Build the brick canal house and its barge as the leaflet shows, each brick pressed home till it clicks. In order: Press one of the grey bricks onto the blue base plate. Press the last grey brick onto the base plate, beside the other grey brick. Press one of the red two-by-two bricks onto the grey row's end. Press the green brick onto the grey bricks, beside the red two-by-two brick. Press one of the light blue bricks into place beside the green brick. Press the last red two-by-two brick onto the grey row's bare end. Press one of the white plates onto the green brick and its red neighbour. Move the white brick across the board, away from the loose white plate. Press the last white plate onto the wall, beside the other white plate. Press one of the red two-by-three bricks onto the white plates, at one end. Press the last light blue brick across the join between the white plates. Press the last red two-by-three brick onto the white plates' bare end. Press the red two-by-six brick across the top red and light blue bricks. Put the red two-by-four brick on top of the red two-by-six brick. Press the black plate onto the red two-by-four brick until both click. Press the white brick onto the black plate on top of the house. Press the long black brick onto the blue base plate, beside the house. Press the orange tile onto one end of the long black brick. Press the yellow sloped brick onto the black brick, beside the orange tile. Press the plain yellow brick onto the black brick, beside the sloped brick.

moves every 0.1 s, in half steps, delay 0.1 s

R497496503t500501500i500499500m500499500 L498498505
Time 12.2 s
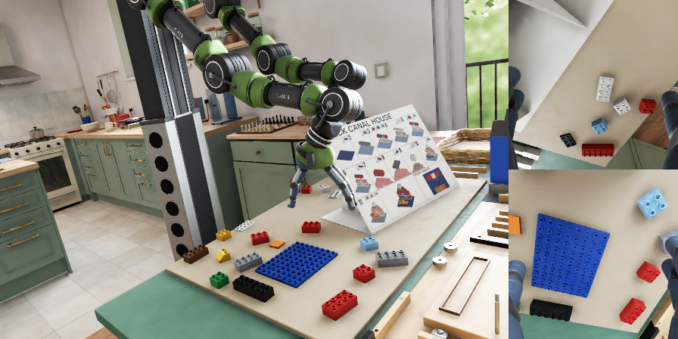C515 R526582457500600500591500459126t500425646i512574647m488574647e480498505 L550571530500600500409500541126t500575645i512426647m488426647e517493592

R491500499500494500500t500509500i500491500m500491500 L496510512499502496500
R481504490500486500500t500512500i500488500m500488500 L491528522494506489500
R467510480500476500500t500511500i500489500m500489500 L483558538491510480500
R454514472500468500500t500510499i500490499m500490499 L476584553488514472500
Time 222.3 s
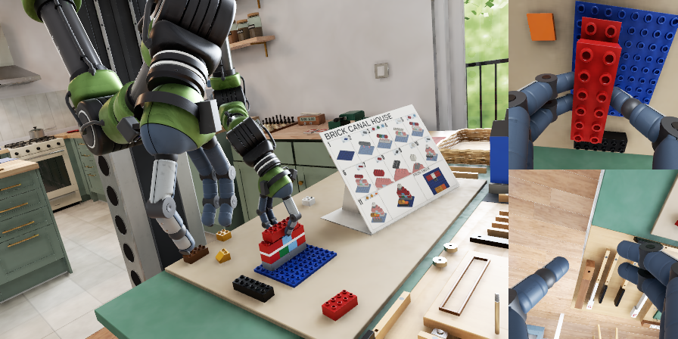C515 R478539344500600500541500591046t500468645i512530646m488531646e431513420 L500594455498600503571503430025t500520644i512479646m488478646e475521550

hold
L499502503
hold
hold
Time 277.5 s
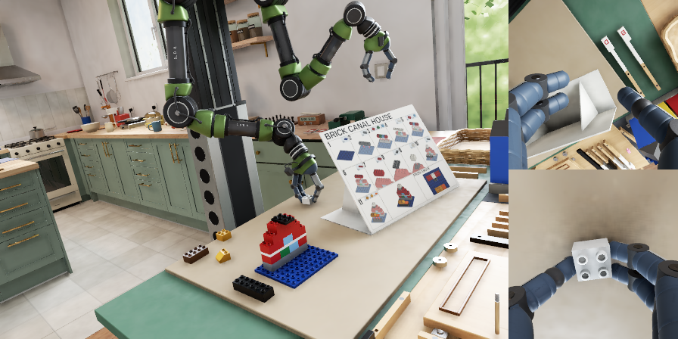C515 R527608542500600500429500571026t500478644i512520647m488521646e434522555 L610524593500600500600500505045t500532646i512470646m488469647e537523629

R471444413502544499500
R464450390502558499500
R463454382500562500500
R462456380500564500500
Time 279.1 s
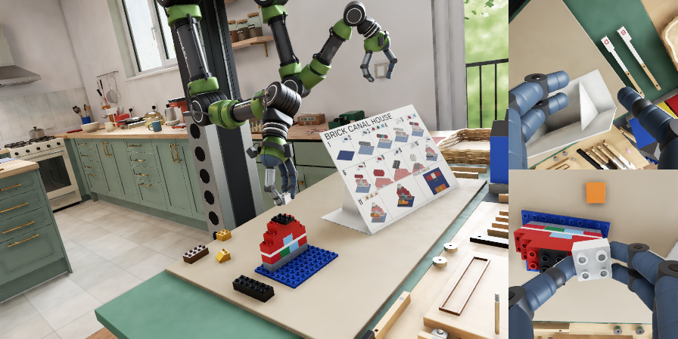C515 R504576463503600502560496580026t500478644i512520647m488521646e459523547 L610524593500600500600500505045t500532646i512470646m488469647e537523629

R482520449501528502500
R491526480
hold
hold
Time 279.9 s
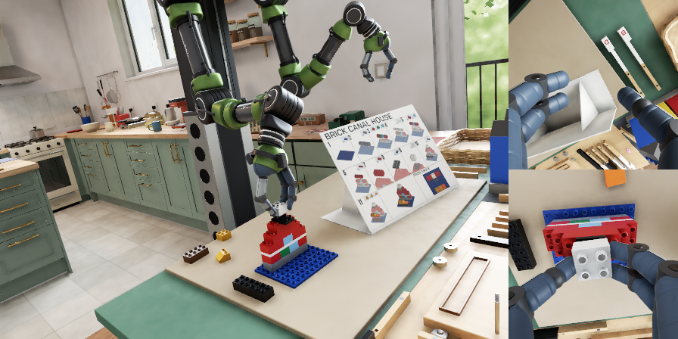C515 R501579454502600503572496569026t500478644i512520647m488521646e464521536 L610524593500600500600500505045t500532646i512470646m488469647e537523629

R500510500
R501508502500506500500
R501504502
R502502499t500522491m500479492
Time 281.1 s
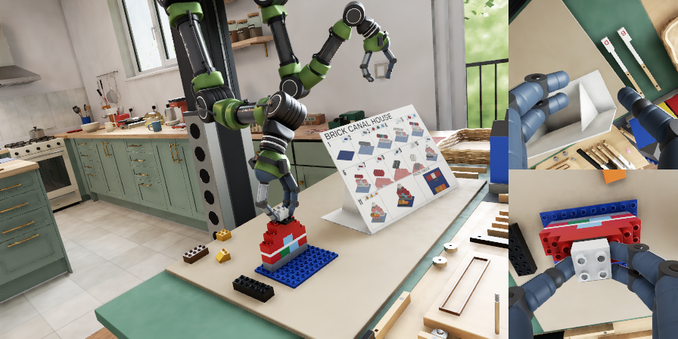C515 R501582453502600502576497565025t500478644i512520646m488521646e466520535 L609524593500600500600500505045t500532646i512470646m488469647e537522629

hold
R499504503
hold
hold
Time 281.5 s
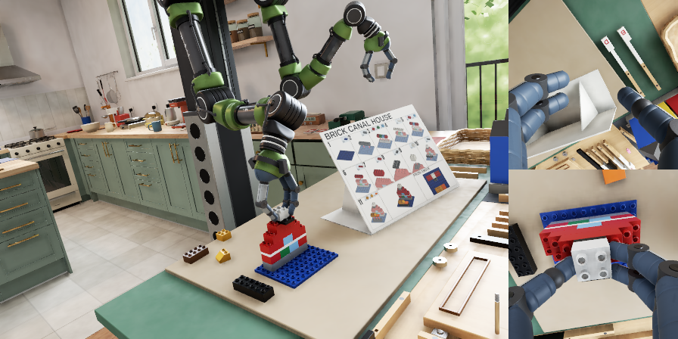C515 R501582453502600503576497565025t500478644i512520646m488521646e465520535 L610524593500600500600500505045t500532646i512470646m488469647e537523629

hold
Rt500518493i500484495m500485495
Rt500506498i500494499m500495499
Rt500499500i500501500m500501500
R498504501t500498500i500502500m500502500
Rt500497500i500503500m500503500
Rt500497500i500504500m500504500
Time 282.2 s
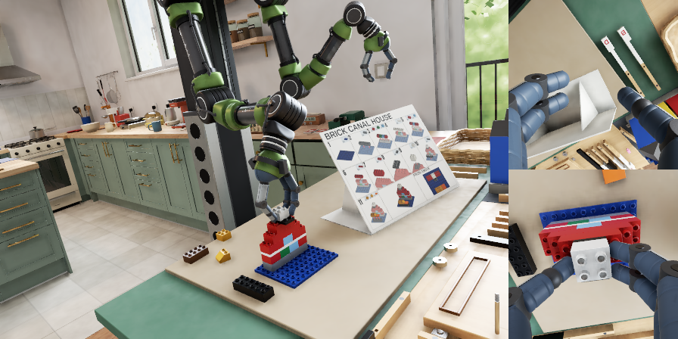C515 R501583453502600503576497565030t500476644i512522647m488523646e465520535 L610524593500600500600500505045t500532646i512470646m488469647e537523629

Rt500492501i500509500m500507500
Rt500490501i500507500
Rt500489502i500505500
Rt500498501
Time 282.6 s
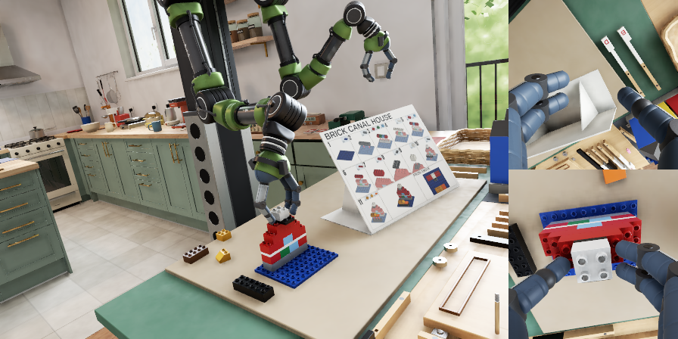C515 R501583453502600503576497565045t500468645i512530647m488529646e465520535 L610524593500600500600500505045t500532646i512470646m488469647e537523629

R499494503
R499474504t500503500
R497452510498496501500
R488446534497484499500
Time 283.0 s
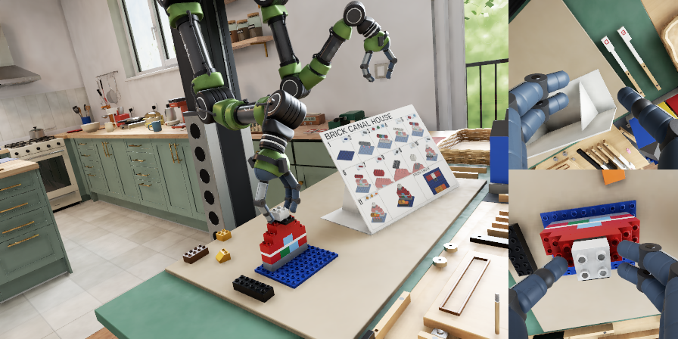C515 R501580453502600503576496565046t500467646i512531647m488530646e465520535 L610524592500600500600500505045t500532646i512470646m488469647e537523629

R479454560498472501500
R472478582498464501500
R468498592498460501500
R467514594498458501500
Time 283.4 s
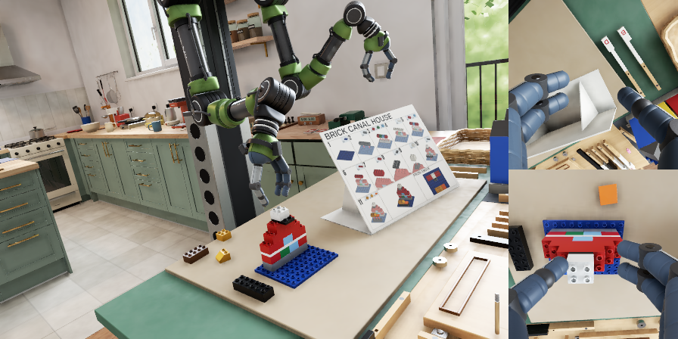C515 R498574464502600501564498577046t500467646i512531647m488530646e459522545 L610524593500600500600500505045t500532646i512470646m488469647e537523629

R468518592498458501500
R470526589496458501500
R472532584498462501500
R479542562498472501500
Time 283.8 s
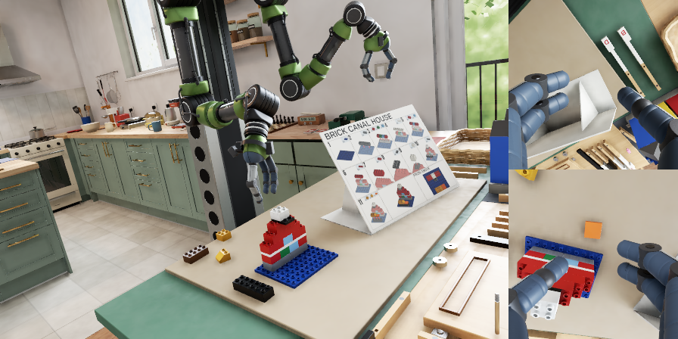C515 R492577479501600500543500590046t500467646i512531647m488530646e447523561 L610524593500600500600500505045t500532646i512470646m488469647e537523629

R487544536500484500500
R495534515
R498518505500498500500
hold
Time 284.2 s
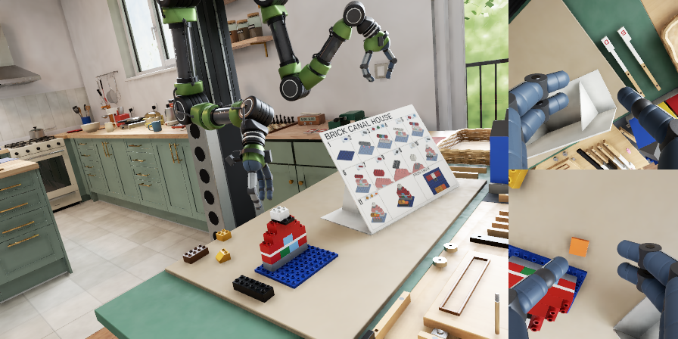C515 R490584486500600500533500594046t500467646i512531647m488530646e441522568 L610524593500600500600500505045t500532646i512470646m488469647e537523629

hold
hold
hold
hold
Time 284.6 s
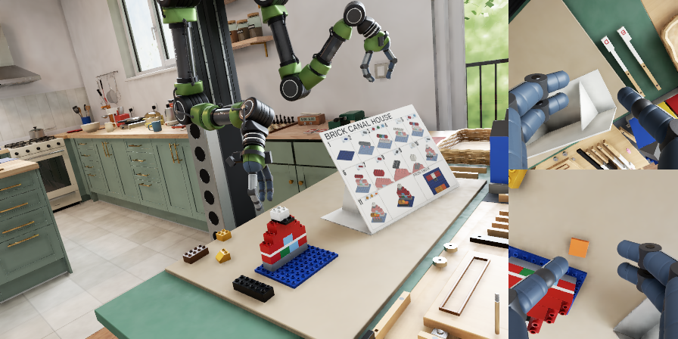C515 R490585486500600500533500594046t500467646i512531647m488530646e441522569 L610524593500600500600500505045t500532646i512470646m488469647e537523629

B501498500
B504490500
B510477499
B515465498
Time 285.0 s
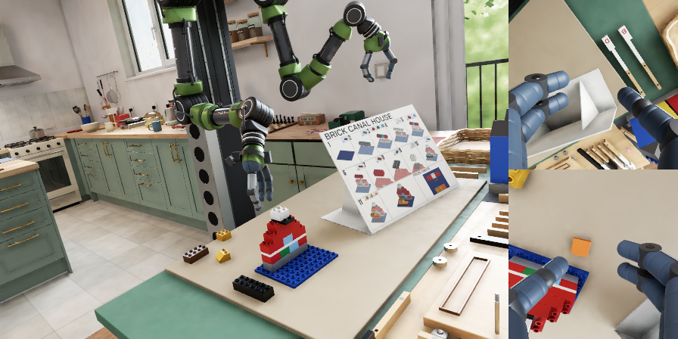C515 R490584484500600499533501594046t500467646i512531647m488530646e440522567 L609524591499600500600501505045t500532646i512470646m488469647e537523628

B519455498
B522448498
R496502495 B525442498
B526440497
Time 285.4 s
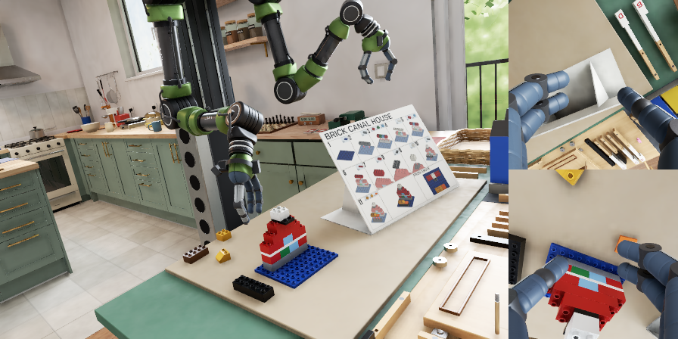C515 R481585463500600500534500594046t500467646i512531647m488530646e433522549 L601524569500600500600500505045t500532646i512470646m488469647e530523609

B525442497
B523446498
B521451498
B517459498
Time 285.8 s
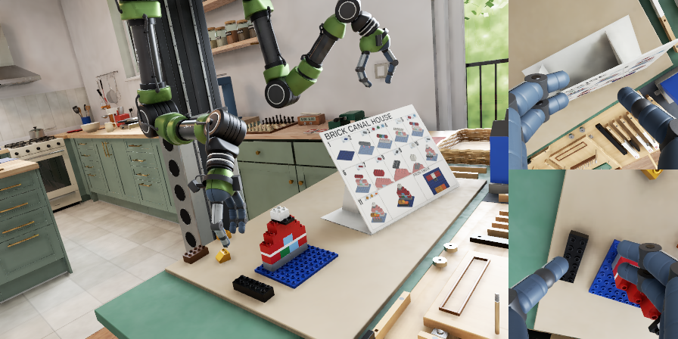C515 R471585437500600500535500594046t500467646i512531647m488530646e424522524 L592524542500600501600500504045t500532646i512470646m488469647e521523583

B513469498
B508481499
hold
hold
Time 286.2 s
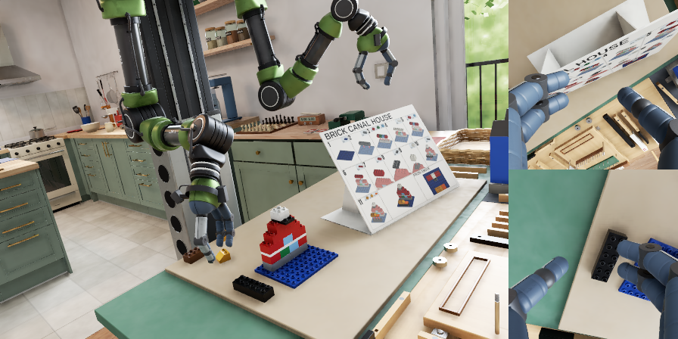C515 R465585425501600500535500594046t500467646i512531647m488530646e418522510 L587523529500600501600500503045t500532646i512470646m488469647e515523569

hold
hold
hold
hold
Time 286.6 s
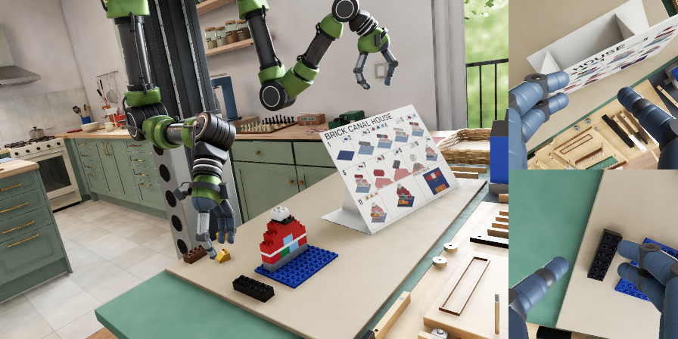C515 R466584427500600499535501594046t500467646i512531647m488530646e418522510 L588524532500600500600500504045t500532646i512470646m488469647e515523569

hold
hold
hold
hold
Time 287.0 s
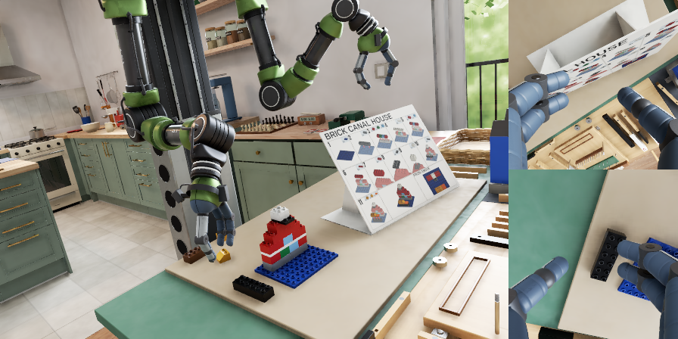C515 R466585426500600500535500594046t500467646i512531647m488530646e418522510 L587524530500600500600500503045t500532646i512470646m488469647e516523569

hold
hold
R508508499503508497500
R518516498505518496500
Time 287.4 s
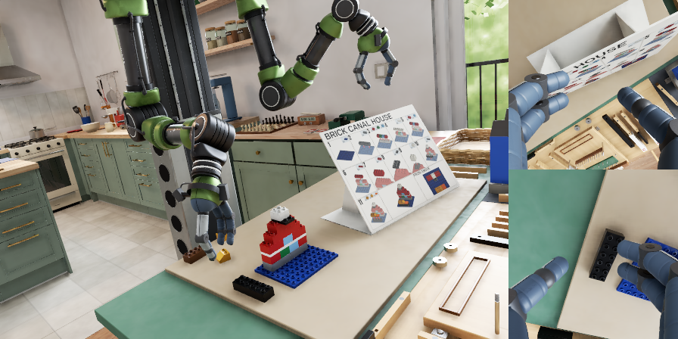C515 R466584426500600500535500594046t500467646i512531647m488530646e418522510 L587524531500600500600500503045t500532646i512470646m488469647e516523569

R533526497508530493500
R542534498512538492500
R546538499514542491500
R546538499514542491500
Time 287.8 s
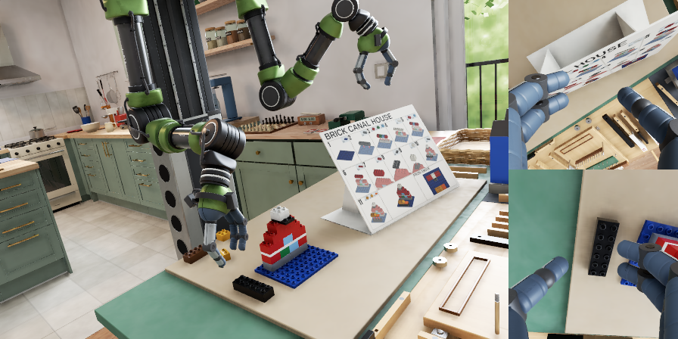C515 R472589426505600505551493585046t500467646i512531647m488530646e422523505 L587524531500600500600500503045t500532646i512470646m488469647e516523569

R542532498513536493500
R533526497511528494500
R520516497508518497500
hold
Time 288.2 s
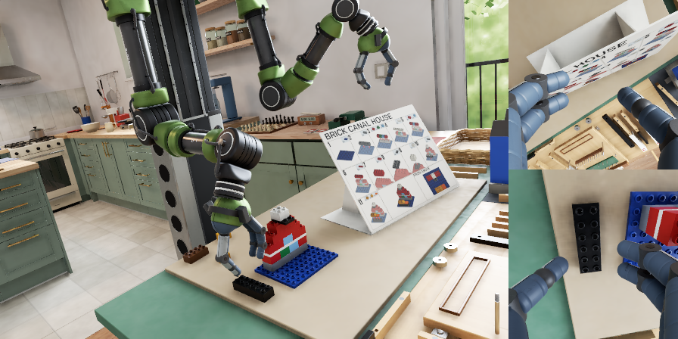C515 R480595426511599510568485572046t500467646i512531647m488530646e428523497 L587524531500600500600500503045t500532646i512470646m488469647e515523569

R501500502
hold
hold
R498530501
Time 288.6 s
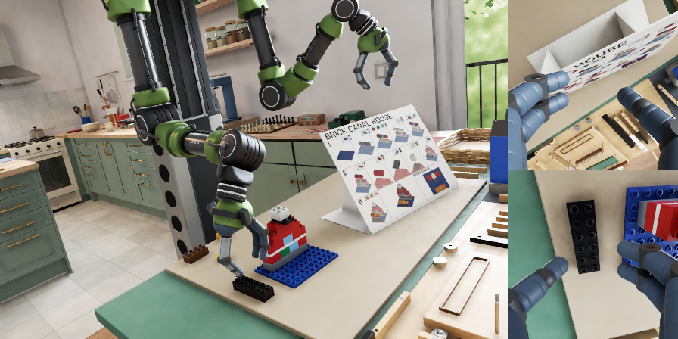C515 R480596426511599511569484570046t500467646i512531647m488530646e430523496 L587524531500600500600500503045t500532646i512470646m488469647e515523569

R496562499499500498500
R496578499
R497568499
R498542501
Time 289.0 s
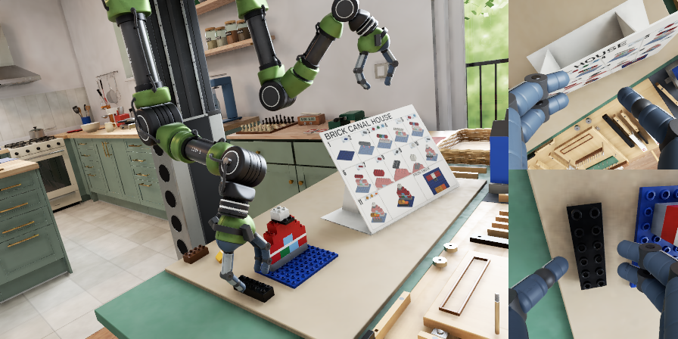C515 R480606425511599511569484570046t500467646i512531647m488530646e431523494 L587524531500600500600500503045t500532646i512470646m488469647e515523569

R498520501
hold
hold
hold
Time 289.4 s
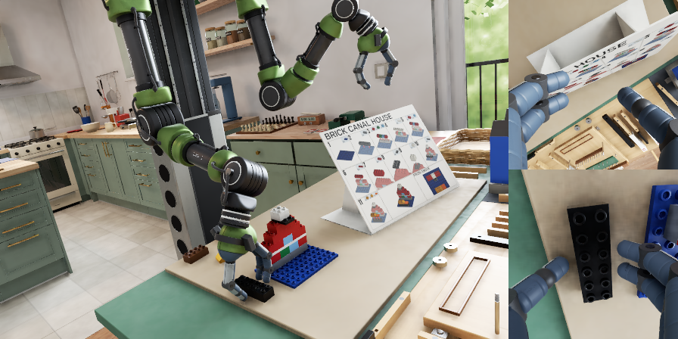C515 R480609425512599511569484570046t500468645i512531647m488530646e432523493 L587524531500600500600500503045t500532646i512470646m488469647e515523569

Rt500504500i500496500m500496500
Rt500505500i500495500
R499500503i500495500m500495500
Rt500505500i500495500m500496500
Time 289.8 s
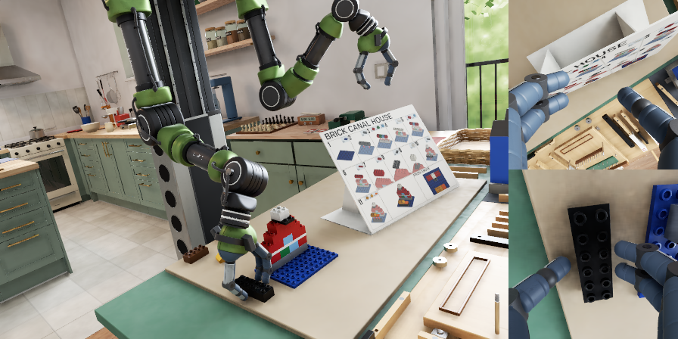C515 R480610425511599511569484570040t500471645i512527647m488527646e432523493 L587524531500600500600500503045t500532646i512470646m488469647e515523569

Rt500505500i500495500m500496500
Rt500505500i500495500m500496500
Rt500505500i500495500m500496500
Rt500501500i500499500m500496500
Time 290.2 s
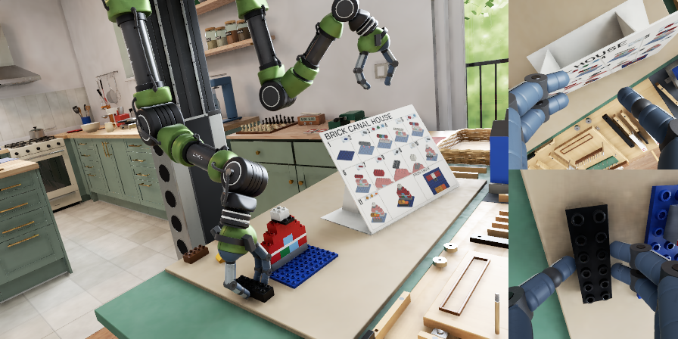C515 R480610425512599511569484570030t500476646i512522647m488523646e432523493 L587524531500600500600500503045t500532646i512470646m488469647e515523569

Rt500504499i500496499m500498500
Rt500514495i500489496m500491497
Rt500523490i500482493m500484494
Rt500525489i500480492m500481493
Ri500480492m500481493
hold
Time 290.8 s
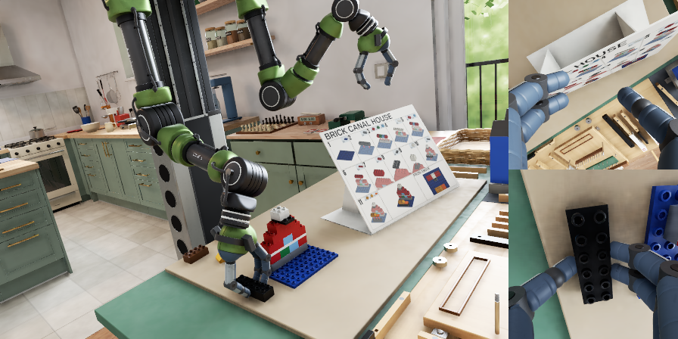C515 R480610425512599511569484570026t500478644i512521646m488522646e432523493 L587524531500600500600500503045t500532646i512470646m488469647e515523569

R500496500
R502474499500498500500
R508452499500492500500
R533442497498474501500
R561450493497452503500
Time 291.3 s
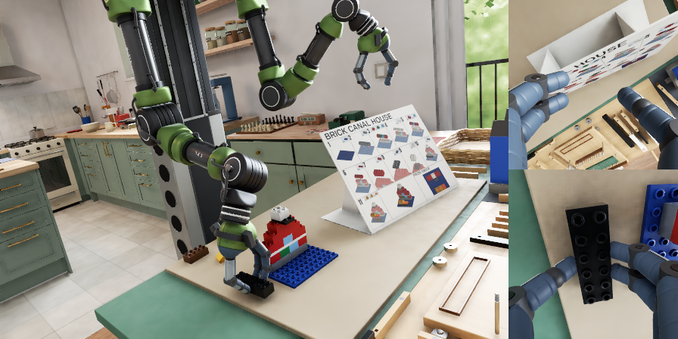C515 R480606425511599511568484571026t500478644i512521646m488522646e431523494 L587524531500600500600500503045t500532646i512470646m488469647e515523569

R585472489495436504500
R594492490497428503500
R590506496499426503500
R580510506501424502500
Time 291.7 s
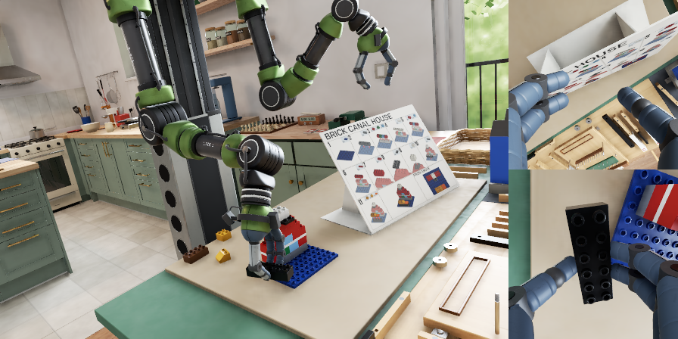C515 R493600423505599512541487590026t500478644i512521646m488522646e436523490 L587524531500600500600500503045t500532646i512470646m488469647e515523569

R567510517501424502500
R558510526502424499500
R549510532504426499500
R541512539504426501500
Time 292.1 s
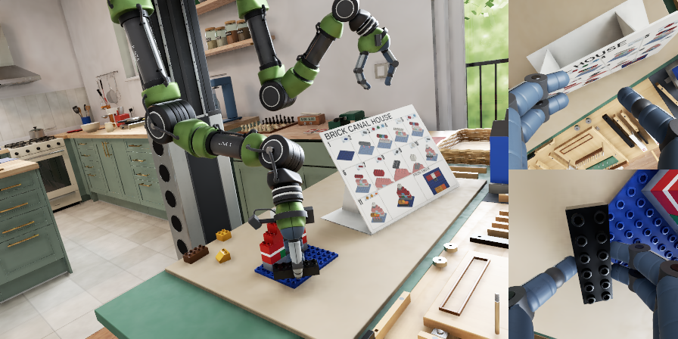C515 R506602425497599513496486599026t500478644i512521646m488522646e441522487 L587524531500600500600500503045t500532646i512470646m488469647e515523569

R535510545506426500500
R530510549508426499500
R523510547508434499500
R516508541506448500500
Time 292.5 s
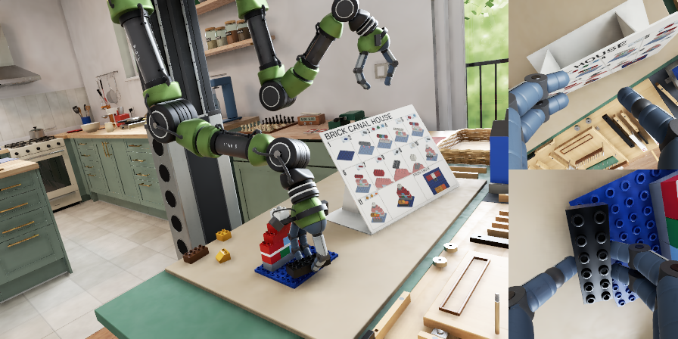C515 R513604433490598514453483587026t500478644i512521646m488522646e442522488 L587524531500600500600500503045t500532646i512470646m488469647e515523569

R509504525504468501500
hold
hold
hold
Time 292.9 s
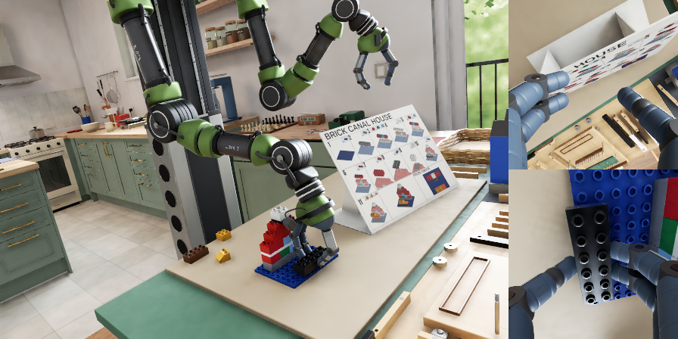C515 R515605438486598514434480572026t500478644i512521646m488522646e442522488 L587524531500600500600500503045t500532646i512470646m488469647e515523569

hold
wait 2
R496498501
hold
hold
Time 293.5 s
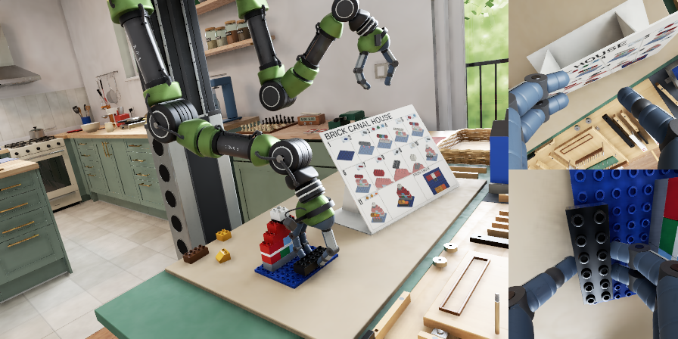C515 R515605438487598515434480572026t500478644i512521646m488522646e442522488 L587524531500600500600500503045t500532646i512470646m488469647e515523569

hold
R493502509496502495500
R491504516495504491500
R489506517
R495506510
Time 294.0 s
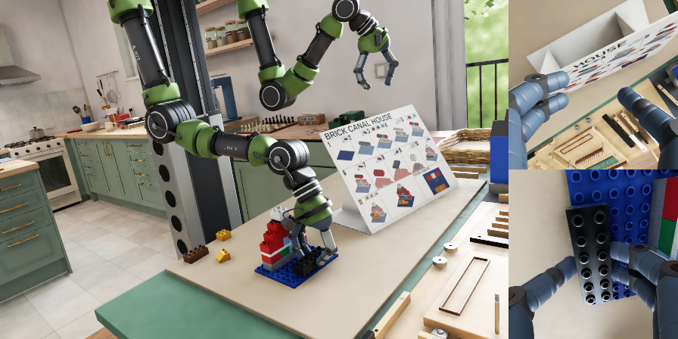C515 R514606439489598513434482573026t500478644i512521646m488522646e439522490 L588524531500600500600500503045t500532646i512470646m488469647e515523569

R497508503
hold
R501504497
R501502497t500522491m500480493
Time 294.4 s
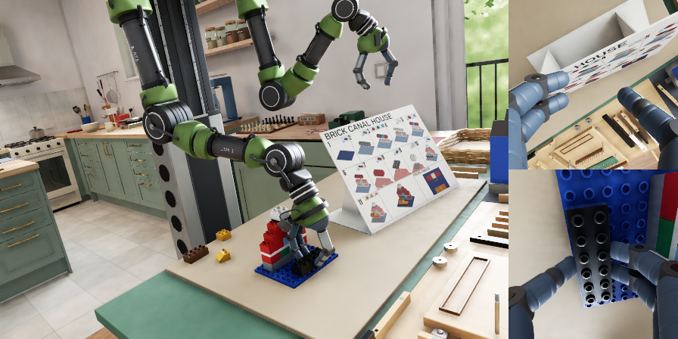C515 R514607440490599513435484574026t500478644i512521646m488522646e438523490 L587524531500600500600500503045t500532646i512470646m488469647e515523569

R502502499
R500504500
R500510500
R498518501
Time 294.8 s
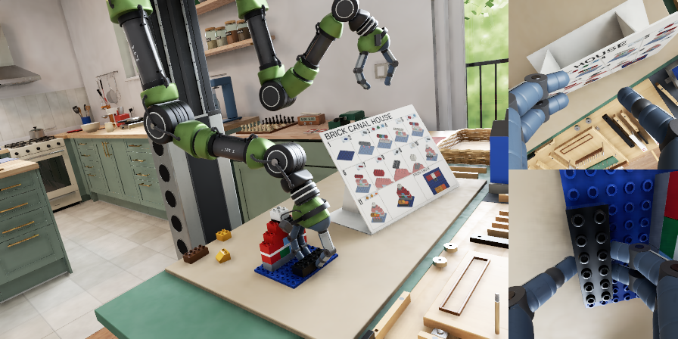C515 R514607440490599513435484574026t500479644i512521646m488522646e439523490 L587524531500600500600500503045t500532646i512470646m488469647e515523569

R496524501
R496528501
R496528501t500522490i500479493m500481493
R495524504
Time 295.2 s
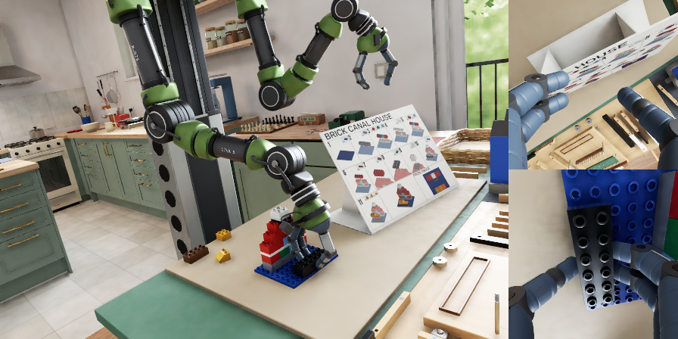C515 R515608439491599512434485574025t500480643i512523646m488523646e440522489 L587524531500600500600500503045t500532646i512470646m488469647e515522569

R493512505
R493502505
R493500505
hold
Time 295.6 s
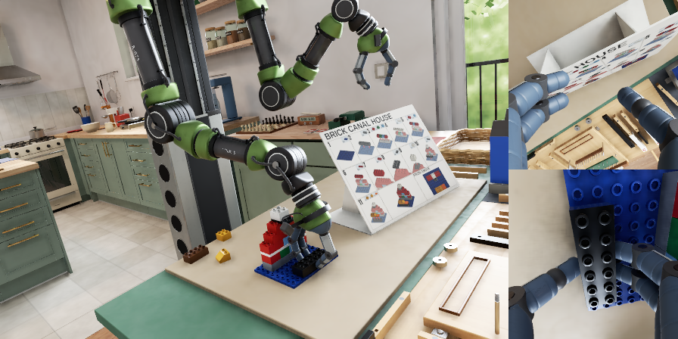C515 R515609439491599513434485574025t500482642i512524646m488524646e440522489 L587524531500600500600500503045t500532646i512470646m488469647e516523569

hold
hold
hold
Rt500515495i500483495m500484496
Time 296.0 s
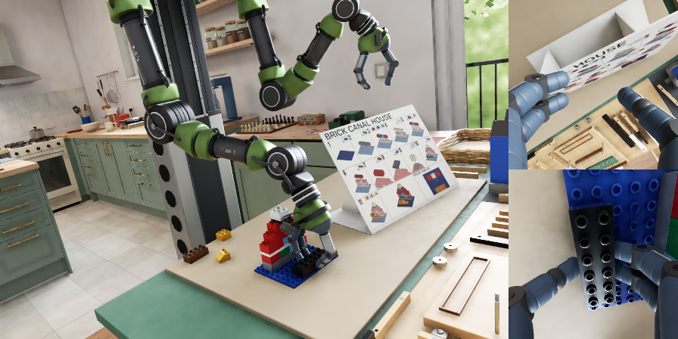C515 R515609439491599512434485574025t500481642i512523646m488524646e439523490 L588524531500600500600500503045t500532646i512470646m488469647e516523569

Rt500505499i500494499m500495499
Rt500499500i500501500m500501500
Rt500498500i500502500m500502500
R495504504t500498500i500503500m500503500
Rt500499500i500503500m500503500
Rm500502500
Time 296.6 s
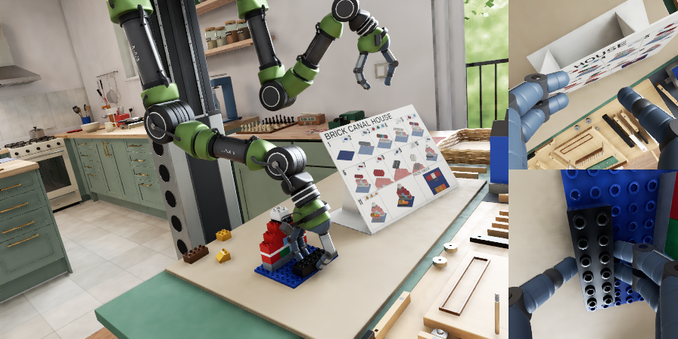C515 R514609440491599513435484574031t500478643i512525647m488526647e439523490 L587524531500600500600500503045t500532646i512470646m488469647e515523569

hold
R497494503t500500499
R498470501503500503500
R500446500506500506500
